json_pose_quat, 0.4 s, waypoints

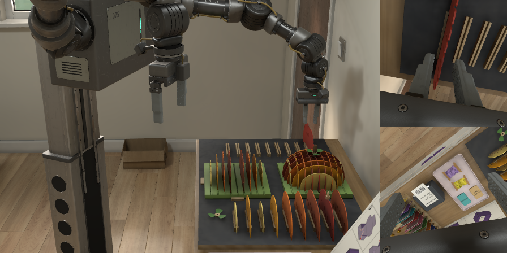R 455 -355 448, 0 0 -100, 0 100 0, 110. L 621 456 141, 0 0 -100, -92 -40 0, 26. Base. Camera 984 -1386 888, -39 84 -39, 91 42 -2
{"right": {"position": [0.455, -0.355, 0.448], "rotation": [0.000, 0.000, -1.000, 0.000], "gripper": 0.110}, "left": {"position": [0.621, 0.456, 0.141], "rotation": [0.002, 0.836, -0.549, 0.000], "gripper": 0.026}, "base": [0.000, 0.000, 0.000]}

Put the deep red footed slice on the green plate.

{"right": {"position": [0.454, -0.355, 0.448]}, "left": {"position": [0.621, 0.455, 0.137], "rotation": [-0.001, 0.836, -0.549, -0.002]}}
